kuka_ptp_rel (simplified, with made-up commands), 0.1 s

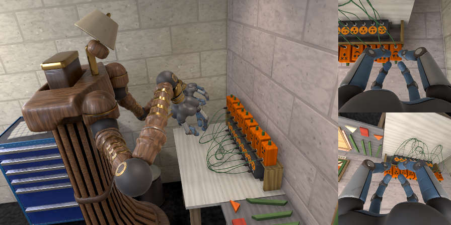R joints 72 94 -53 141 99 -95 11, 503 -263 421, 42 11 -90, 44 84 31, 35, tips 0 -27 179, 27 0 179, 0 27 178, -27 0 178. L joints 79 41 -64 137 38 -91 -25, 663 393 262, 79 -4 -61, -40 72 -56, 34, tips 0 27 179, 27 0 179, 0 -27 178, -27 0 179. Torso joints 310. Base. Camera 364 -1204 986, 2 90 -44, 99 -7 -10

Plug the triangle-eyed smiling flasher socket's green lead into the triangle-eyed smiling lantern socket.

END
